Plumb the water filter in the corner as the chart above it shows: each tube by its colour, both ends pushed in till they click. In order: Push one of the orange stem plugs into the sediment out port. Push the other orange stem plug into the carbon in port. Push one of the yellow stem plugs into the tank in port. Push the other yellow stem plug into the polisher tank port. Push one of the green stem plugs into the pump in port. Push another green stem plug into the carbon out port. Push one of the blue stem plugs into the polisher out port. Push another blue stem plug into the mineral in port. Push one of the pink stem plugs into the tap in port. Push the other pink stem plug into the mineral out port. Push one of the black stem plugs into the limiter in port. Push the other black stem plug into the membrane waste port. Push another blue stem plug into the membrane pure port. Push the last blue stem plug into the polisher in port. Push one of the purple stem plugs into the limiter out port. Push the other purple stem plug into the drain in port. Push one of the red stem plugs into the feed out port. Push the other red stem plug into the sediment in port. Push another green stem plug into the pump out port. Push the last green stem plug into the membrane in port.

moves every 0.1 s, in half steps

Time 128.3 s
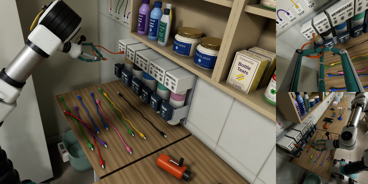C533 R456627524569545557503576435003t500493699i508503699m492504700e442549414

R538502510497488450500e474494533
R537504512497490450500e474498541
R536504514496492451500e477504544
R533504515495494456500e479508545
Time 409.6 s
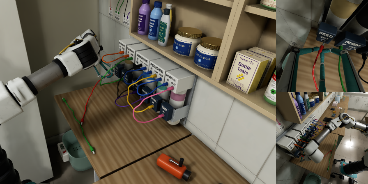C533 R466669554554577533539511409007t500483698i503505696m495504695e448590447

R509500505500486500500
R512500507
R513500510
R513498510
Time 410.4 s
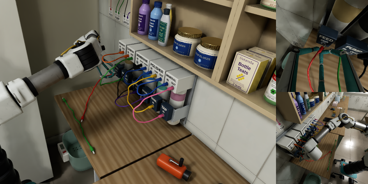C533 R469670556552577536545511411009t500483699i497505693m490502696e450591445

Rt501533486i477481484m533476479
Rm534478480
Rt501526490i489486492m529484485
Rt501522493i494489495m525487488
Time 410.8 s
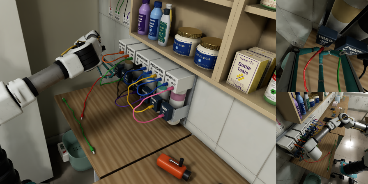C533 R470670556552577536545511411011t500483698i494504692m489501696e450591445

Rm526488488
Rm528488487
Rt500523491i491487493m530487485
Rt500526490i487485491m534485482
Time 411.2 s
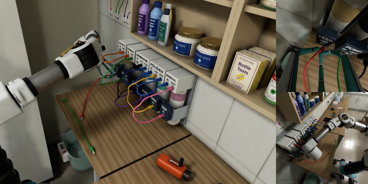C533 R469670556552577536545511411010t500484699i495505692m489502696e450591445

Rt500531487i481481486m540482477
R502498504m540483478
R508498507m539484478
R513498510t500530488m540484478
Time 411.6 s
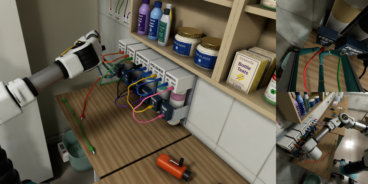C533 R470670557552577536545511411010t500485698i494505692m489502696e450592446

R521498512
R525498512t500529489m542486478
R527498513
R524498511i486481488m546490477
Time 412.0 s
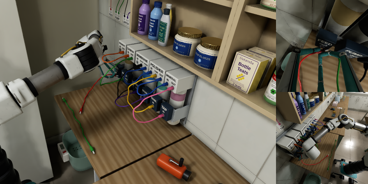C533 R473670558552577536545511411014t500490697i488503688m483501698e450593446

R517498507t499525490m549491476
R500498500t500521490i495489497m542483479
R491494492t500513494i503502504m538468478
R483496490t500518491i502501503m520459481
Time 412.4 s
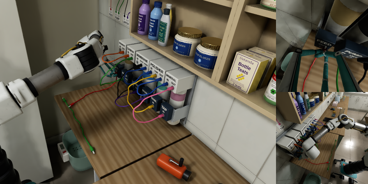C533 R472670558552577536544511411016t500499693i480489683m518506686e450593446

R485496494t500518491m517471485
R489500496t500522491i496498500m510485494
R490498497t500515496i504503506m505490499
Rt500487508i526515520m479504514
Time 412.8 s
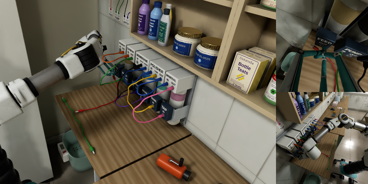C533 R471670557552577536545511411021t500504694i476488682m518499689e450592446

Rt500491507m479503512
Rt500495504
Rt500508497i505502503m505491497
Rt500516493i495495497m517484490
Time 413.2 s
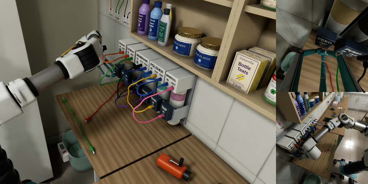C533 R471670557552577536545511411004t500495699i487495693m503505699e450592446

Rt500525488i485489490m527478482
Rt500522489i489492492m522481485
Rt500505498i510505506m497493500
Rt500496502i522511513m485499506
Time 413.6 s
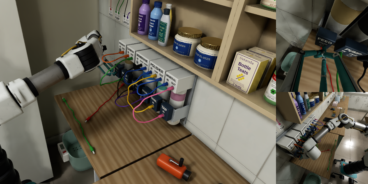C533 R471670557552577536545511411019t500503696i476488686m517499692e450592446

Rt500493504i524513514m482501508
Rt500494503i523512513m483501507
Ri518510509m489498504
Ri516509508m492499502
Rt500497500i519510508m490500502
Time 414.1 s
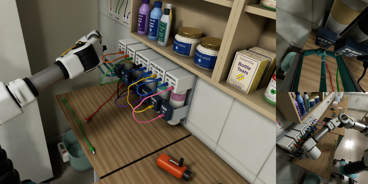C533 R471670557552577536545511411006t500496700i485493692m506504698e450592446

R496498500t500490500i525513508m484503502
R493498496t500486500i529515507m481505501
R491496495t500497500i516508505m494498500
R481488489t500502500i503502501m499498500
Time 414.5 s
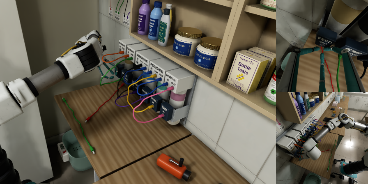C533 R471670557552577536545511411019t500483700i513507700m487509700e450592445

R471480483t500499500i503502500m497500500
R465476480501496494500t500492499i508505499m492504499
R469480482503492488500
R477486487502488480500t500496500
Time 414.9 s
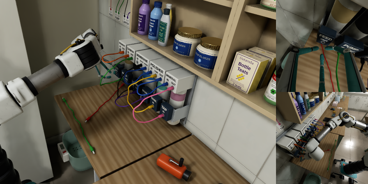C533 R467667554554576538546511412029t500479699i518511699m482510699e450588444

R484490491503486479500
R487490495502486476500
R489490496502486476500
R489492496502486476500
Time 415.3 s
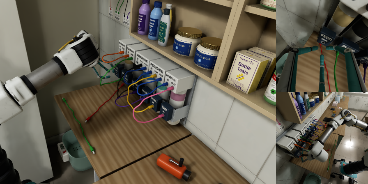C533 R465665553559568543554506416032t500478700i519511699m481511699e449584443

R490492497502486476500
R492492498502488476500
R492490498503488474500
R494490499503488474500
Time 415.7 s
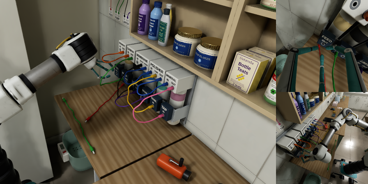C533 R465663553564559548560500420032t500478700i519511699m481511699e448582443

R494490499502488473500
R493490500501488475500
R493490500501490475500
R493490500502490473500
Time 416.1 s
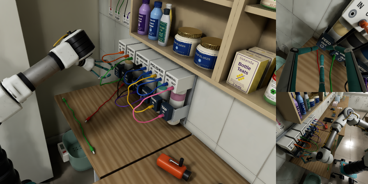C533 R464661554569550553565491424032t500478700i519511699m481511699e445579444

R496492500502490473500
R496496500502492473500
R494498503502492473500
R494504503500494477500
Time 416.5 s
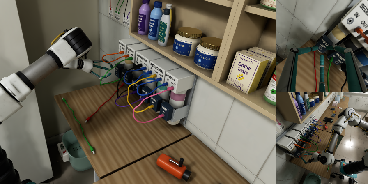C533 R464660554572539557567483427032t500478700i519511699m481511699e442579447

R493510505501494482500
R494512503500496488500
R496512502
R496508502
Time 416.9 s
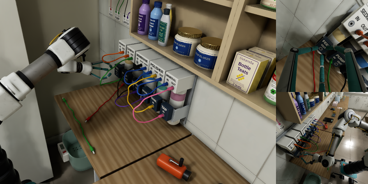C533 R464661554574533559567477429032t500478700i519511699m481511699e440580449

hold
hold
hold
hold
R495520493494496499500t500503500i497498500m503499500
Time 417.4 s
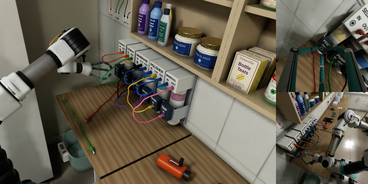C533 R464662555574533559567477429032t500478700i519511699m481511699e440580450

R496542484487492499500t500508498i492495498m508496498e504508500
R500562479478486499500t500502500i499499501m501500501
R508568479472484500500t500505499i494497499m505497499
R517568487469480501500t500497501i502502501m498501501
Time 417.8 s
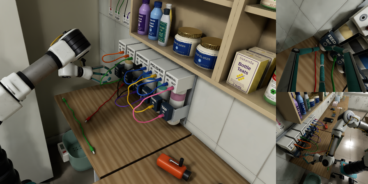C533 R464670552570538560571470436022t500483699i515508699m485509699e441582449

R527568493468478500500
R540568502468476500500i504502501
R548570509470478499500
R549564512477482500500
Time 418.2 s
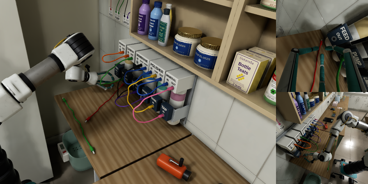C533 R469682552563549560577460450026t500481700i517510700m484510699e445585447

R544554512486488501500
R532538509493492500500e526540492
R518522506e527536490
Re522528490
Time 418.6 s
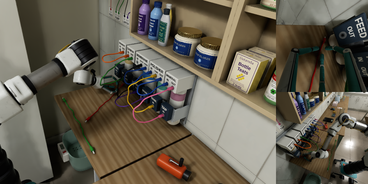C533 R475690553560553560580458458026t500481700i517510700m484510699e449590446

R502502501
hold
hold
hold
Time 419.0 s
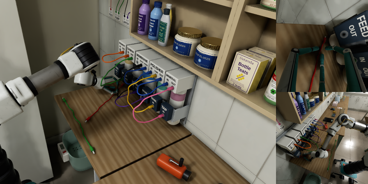C533 R475691554560553560580458458026t500481700i517510700m484510699e450592446

hold
R504502505
R513510510
R518516513
R516520512t500503500i498498500m502499500
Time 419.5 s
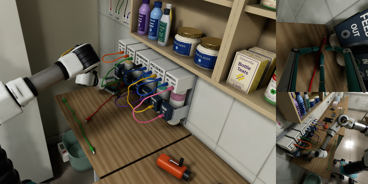C533 R478692555560553560580458458026t500481700i517510700m484510699e450593446

R509516508t500504499i496497499m504498499
R504512505t500507498i490494497m509494497
R501510503t500510497i486492495m513491495
R500508500i488494496
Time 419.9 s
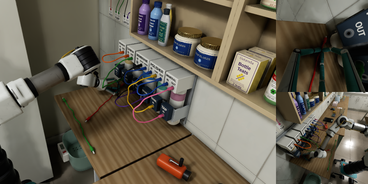C533 R479694556560552561580458458002t500491697i504502696m493504696e450596447

R498504499t500506499i493496498m508495498
Rt500506499i495497499m508495498
hold
Rt500507498i494497498m509494497
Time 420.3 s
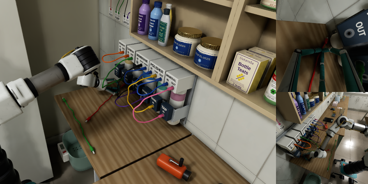C533 R478694556560552561580458458000t500492697i503502696m494505697e450596447

hold
Ri493496498m510494497
hold
Rt500507498i493496497m510493497
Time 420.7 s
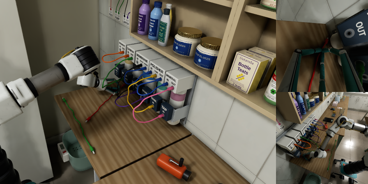C533 R478694556560552561580458458000t500492697i502502697m495505697e450596447

R492502498
R477502491t500508498i493496497
R463502488m510493496
R447502483
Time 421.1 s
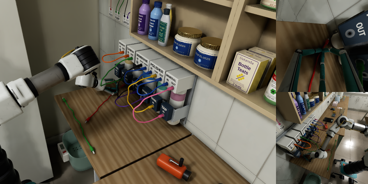C533 R476694555560552561580458457000t500493698i503502697m495505698e450596447

R443502483i492495497
R440502484m511492496e487490511
R441502482t500508497
R439502481
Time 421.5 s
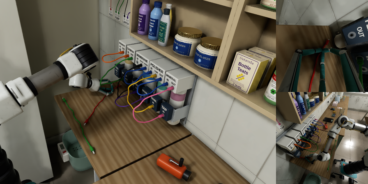C533 R467694552560552561580458458000t500494698i502502697m495505698e448594448

R439502481
R441502482
R444502484
R449502484
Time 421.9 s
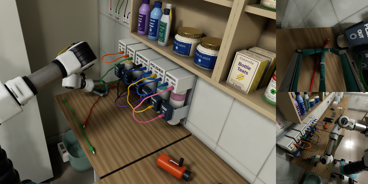C533 R459694550560552561580458458000t500494698i502502697m495505698e446593450

R457502487
R468502491
R480502495m511491495
R488502497
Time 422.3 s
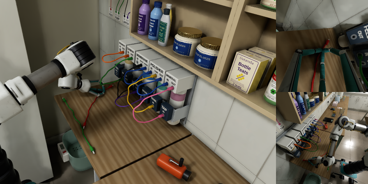C533 R455694549560552561580458457000t500494698i502502697m495505698e445593451

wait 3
R497498501500500500500
hold
hold
Ri492495496
hold
Rt500505498i496497498m507494497
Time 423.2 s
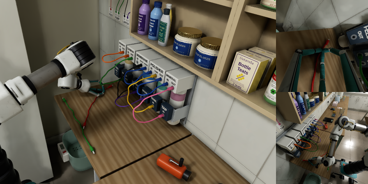C533 R455694549560552561580458457000t500493698i502502697m495505698e445593451

Rt500496500i505502500m498499499
Rt500489501i513507502m490504501
Rt500488502i513508503m489504502
Rt500487502i509505502m488505502
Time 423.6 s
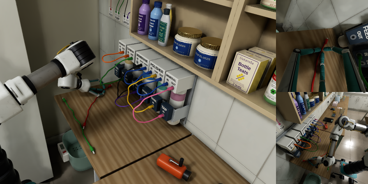C533 R455694549560552561580458457015t500488698i514508699m490508698e445593451

Rt500489503m490503502
Rt500489503m490502502
Rt500488503i501501500m490502502
R497496501498502503500t500486503i502501500m489503502
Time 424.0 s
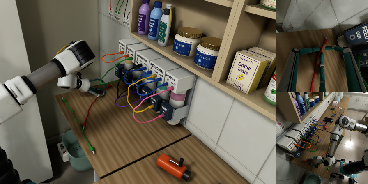C533 R455693549560552561580458457024t500483699i517510700m485511699e445592451

R497484501499504509500t500486502m488502501
R500478504502508517500t500486502
R500474507503512523500m492500501
R502474508506514526500t500502499i497498499m501498499
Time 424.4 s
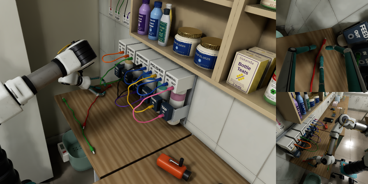C533 R455691549558557559581465453041t500469701i519511700m474512700e447591449

R504476509507516527500t500513497i491495497m512495497
R506478510506518529500t500517496i487493495m518492495
R506482510506518529500t500500501i504502501m499502501
R506484513505518528500t500496502m495503503
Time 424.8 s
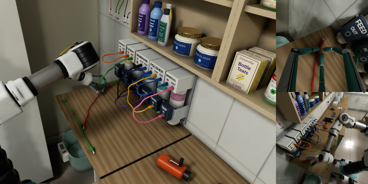C533 R456688550554563555580479444024t500480699i513508698m484509698e450591445

R506486513506518526500
R508488514506520526500
R510490515506520526500
R509490517506520526500
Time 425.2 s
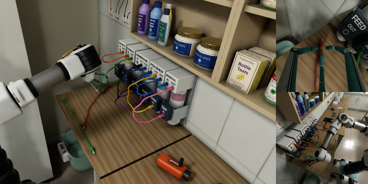C533 R457687552550569552576493435030t500478700i518510699m481510700e452593443

R510492519506520526500
R510490519504522525500
R511492520504522525500
R510492522503520523500
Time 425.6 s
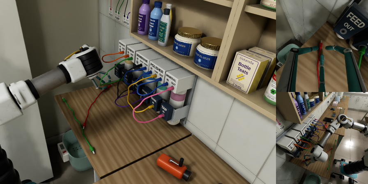C533 R459686555546575547568504427030t500478700i518510699m481510700e453596443

R510492522502516520500
R510492519501510514500
R505494515500506507500
R504496509
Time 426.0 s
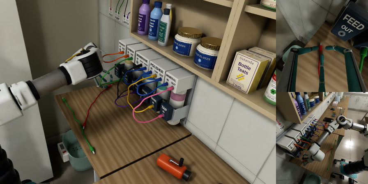C533 R461686558543578545563510423030t500478700i518510699m481510700e454599444

hold
hold
hold
R502508504500494500500
R506520506500488500500
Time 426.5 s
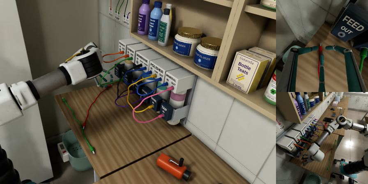C533 R461686558543578545563510423030t500478700i518510699m481510700e453599444

R512528507500482500500
R517532507500480500500
R517532507500478500500
R514532508501480498500
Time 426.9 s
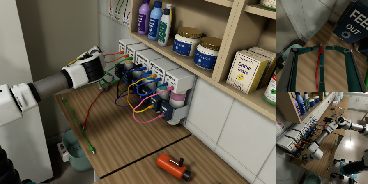C533 R463691560538578549571510430030t500478700i518510699m481510700e456603442

R509534505500484500500
R504536505500490500500t500503500i498499500m501500500
R502534504500494500500t500506498i493497498m503498499
R501530503t500513496i484491495m509494498
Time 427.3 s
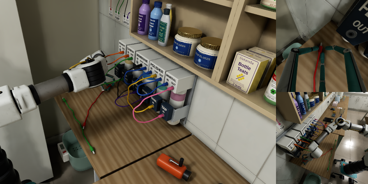C533 R464694560535578552575510435018t500480699i516509699m495506695e457607441

Rt500525491i471483487m517486493
Rt500535485i464479480m524479486
R502516501t500533486i467482481m522478486
Rt500533486i466481480m523477485
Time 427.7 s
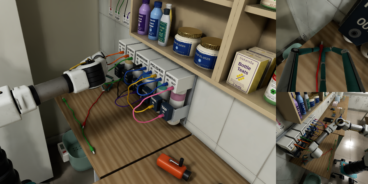C533 R464695561534577553576511436007t500484697i507504696m501506693e458608441

Rt500533487m522477486
Rm522476486
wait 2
R496494495498504499500i466480480m521475486e495486504
R491474492498506499500
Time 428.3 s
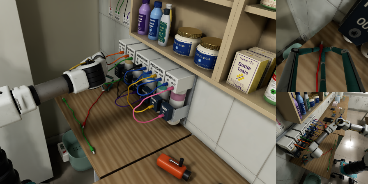C533 R464695561534577554576511436007t500484697i508503696m501505694e458608441

R483456490498514499500
R476438489498522499500t500530488i469482482m517476488
R474432485500530500500t500523492i477487488m508480493
R478436483498536499500
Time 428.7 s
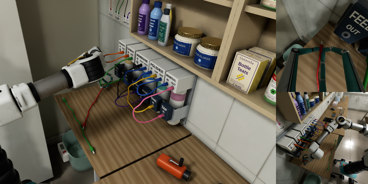C533 R462688559539578549569511429007t500483698i507503696m500505694e456601442

R482438478500540500500
R483438477500542500500i478487489m509480493
R485436473501544498500
R490436473501542498500
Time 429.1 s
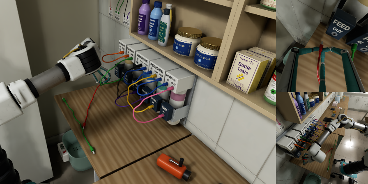C533 R460679555549578540552511415007t500483698i506503696m498504695e451593445

R496442479501540498500
R508452491500536500500
R520468505498526499500t501525491i480486488m510479492
R529480514
